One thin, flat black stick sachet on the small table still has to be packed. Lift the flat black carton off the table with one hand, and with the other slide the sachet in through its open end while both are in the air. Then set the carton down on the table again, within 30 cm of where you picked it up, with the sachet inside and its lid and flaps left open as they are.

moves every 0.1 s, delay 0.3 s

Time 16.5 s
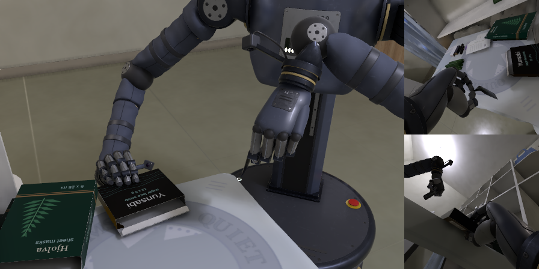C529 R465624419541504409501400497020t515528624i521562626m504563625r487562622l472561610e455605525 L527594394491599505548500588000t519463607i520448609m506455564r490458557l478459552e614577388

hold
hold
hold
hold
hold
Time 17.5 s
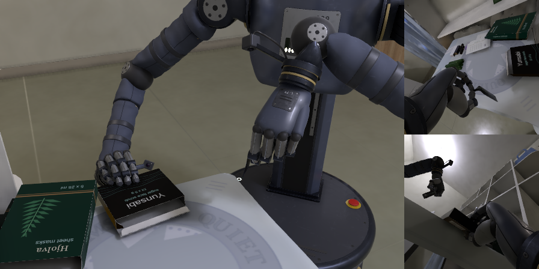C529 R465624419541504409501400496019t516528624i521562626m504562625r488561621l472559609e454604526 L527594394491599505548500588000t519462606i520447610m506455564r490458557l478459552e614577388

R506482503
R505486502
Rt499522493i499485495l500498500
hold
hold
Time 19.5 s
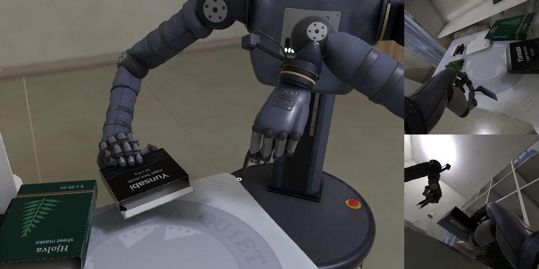C529 R467612420542501409500400499019t516528624i520563626m504562625r487561621l472559610e452599530 L525591394491599505549500587000t517462606i520449608m506455564r490458557l478459552e611575388

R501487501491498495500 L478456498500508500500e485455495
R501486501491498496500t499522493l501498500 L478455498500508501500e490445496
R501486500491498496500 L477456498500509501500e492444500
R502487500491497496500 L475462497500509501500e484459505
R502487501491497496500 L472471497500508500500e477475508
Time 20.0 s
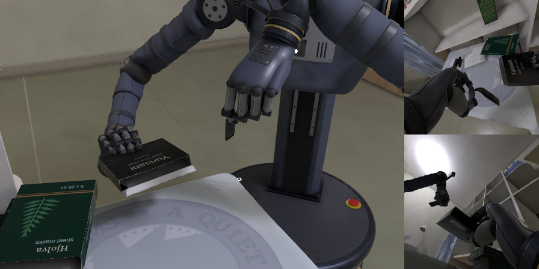C529 R468605421545484412493401514019t515528624i520563626m504563625r488562621l471560609e454604527 L514569393492599506561500579000t518462607i520450608m506455564r490458557l478459552e602554386

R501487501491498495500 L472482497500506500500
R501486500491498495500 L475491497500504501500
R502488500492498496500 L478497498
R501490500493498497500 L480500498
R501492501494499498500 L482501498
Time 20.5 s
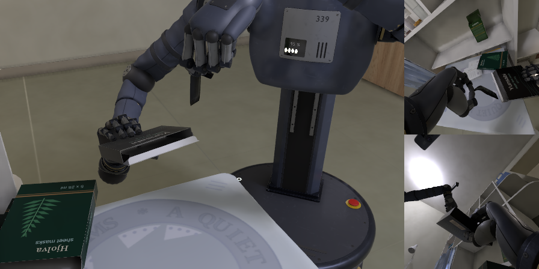C529 R469596422546464419483407532019t515528624i520562626m504562625r488562621l472559610e457608522 L498553391493599508572499569000t518462606i520450608m506455564r490458557l478459552e591540389

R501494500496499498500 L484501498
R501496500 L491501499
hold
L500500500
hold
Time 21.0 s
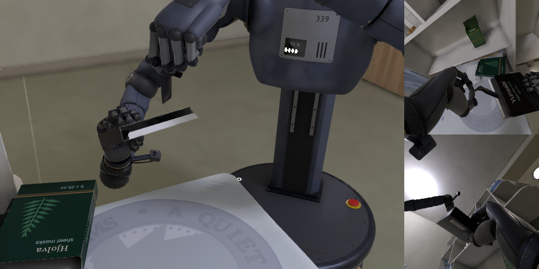C529 R469592422547455424478411540019t515528624i520562626m504562625r488562621l472559610e458610519 L490553391493599508573499569000t518462606i520450608m506455564r490458557l478459552e584539393

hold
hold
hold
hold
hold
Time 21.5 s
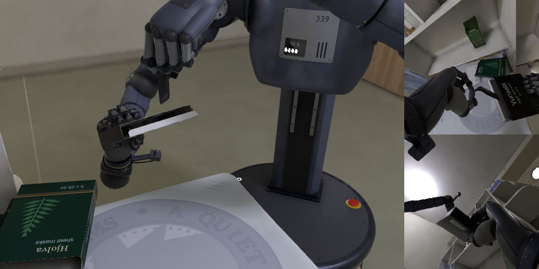C529 R469592422547455424478411540019t515528624i520562626m504562625r488562621l472559610e458610519 L489553390493599508572500569000t518462606i520450608m506455564r490458557l478459552e584539393

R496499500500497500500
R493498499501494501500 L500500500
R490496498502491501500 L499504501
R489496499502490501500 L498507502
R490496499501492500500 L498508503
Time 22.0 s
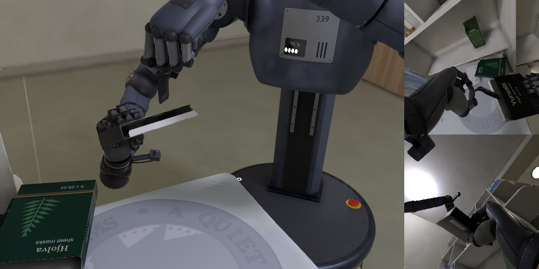C529 R468592422549455425477411539019t515528624i520562626m504562625r488562621l472559610e457609518 L489553390493599508572500569000t518462606i520450608m506455564r490458557l478459552e584539392

R493498499501494500500 L498509503
R497499499 L498509503
L498507502
R500499500 L499504501
hold
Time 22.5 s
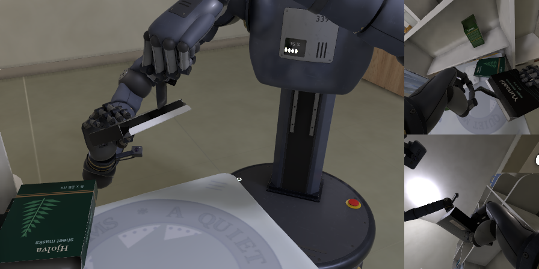C529 R464590421560457432473409532019t515528624i520562626m504562625r488562621l472559610e454606514 L488557392493599508572500569000t518462606i520450608m506455564r490458557l478459552e583542392

Rt500522493r499499500l502498499
L500500500
hold
hold
Rl500499500 L499504501e500497500
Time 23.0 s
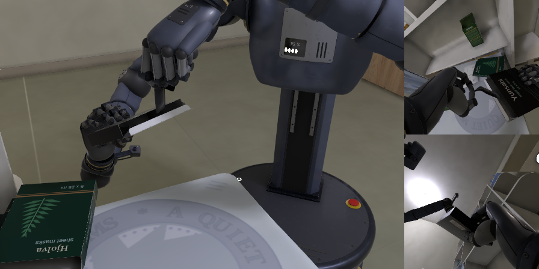C529 R464590421560457432473409532019t515528624i520562626m504562625r488562621l472559609e454606514 L488559392493599508572500569000t518462606i520450608m506455564r490458557l478459552e583542392

L498508503e503496499
L497510504e500497500
R501501500 L497510503e500499500
R501503499498499498500 L497508503e500501500
R503506497496499495500 L499505502
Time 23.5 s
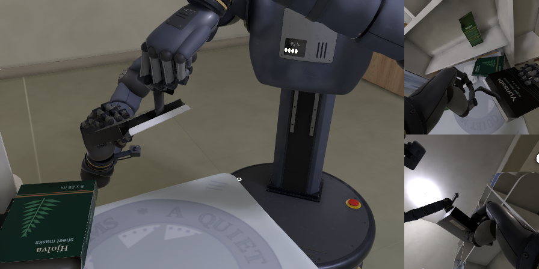C529 R464590421560457432473409532019t515528624i520562626m504562625r487562622l472560609e454606514 L487561393493599508572500569000t518462606i520450608m506455564r490458557l478459552e584541392

R504508496495500494500 L499505502
R504507496494501494500 L499506502
R504507496494500494500 L498507504
R505506496495500494500 L498507505e501497500
R504505497495500495500 L497508507e499493501
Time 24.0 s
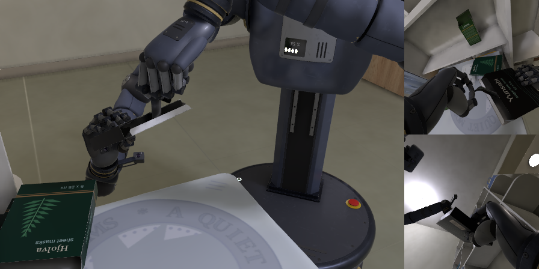C529 R465593420557449435466414538019t515528624i520562626m504562625r487562622l472560610e459611509 L486565394493599508572500569000t518462606i520450608m506455564r490458557l478459552e583542392

R503505497496500496500 L497507507e499495501
R503504497497500497500 L496508507e499497501
R503503498497500497500 L496509507e497496502
R502502498498500498500r500498500l500498499 L496509507e497496502
R501501499499500499500m501496499 L497508506e497495502
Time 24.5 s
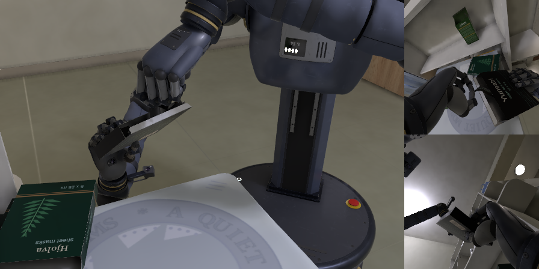C529 R467595418551438440458421545019t515528624i520562626m504562625r487562622l472560610e465616503 L484570397493599508572500569000t518462606i520450608m506455564r490458557l478459552e583540393

R501501499499500499500 L498505504e500494501
R501501499499500499500r500498499l500499500 L499503503e499495501
Ri501484494r500497499 L500502501e501497500
hold
L500500500
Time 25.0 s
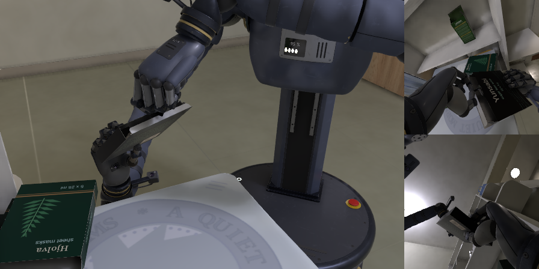C529 R467596418549434443456424548019t515528624i520562626m505563625r487562622l471559609e467617500 L482574401493599508572500569000t518462606i520450608m506455564r490458557l478459552e582538394

Rt499522493i499487495r501498499l500498500
hold
hold
Lt499501499i499499498m500501502r500500502l501500502
Lt499508500i498488500m500500506l500501502
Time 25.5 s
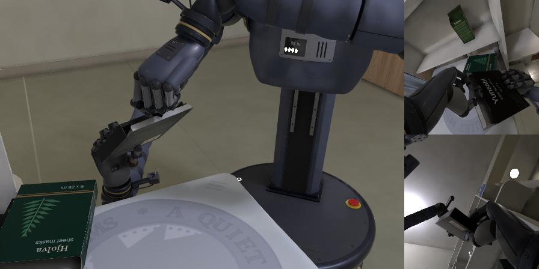C529 R467596418549434443456424548019t515527624i522561626m505562625r487562622l471560610e467617500 L482574401493599508572500569000t518462606i520450608m506455564r490458557l478459552e582537394

Lt499513501i497481500m500499507r500500505l500501504
Lt500512502m500500505r500501504
Lt500509502
Lt500504500m500501503r500500502l500500502
Rt500523493l501498499 Lt500502499i500499500r500500502
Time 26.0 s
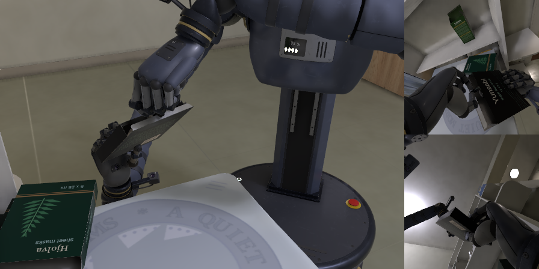C529 R467596418549434443456424548019t515527624i522562626m505562625r487562622l471559610e467617500 L482574401493599508572500569010t517471607i518436608m506455570r490458561l478460555e582537394

Ll500500502
Rt502524492i498485495m500494497r500497499l501497499 Lr500500502
Lr500501501
Lr500501501
Lr500501501l501501501
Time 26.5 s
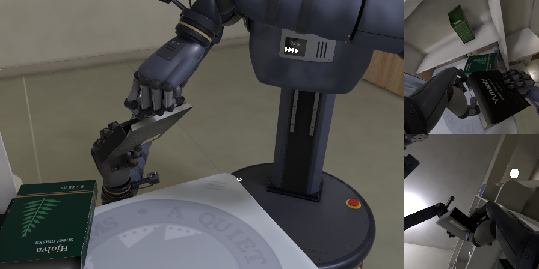C529 R467596418549434443456424548019t515527624i522562626m505562625r487562622l472559609e467617500 L482574401493599508572500569018t517476607i517430608m506456574r490459564l478460558e582537394

hold
L501499500
L503493498e504490500
L506486495e508481500
L509484491e509484499
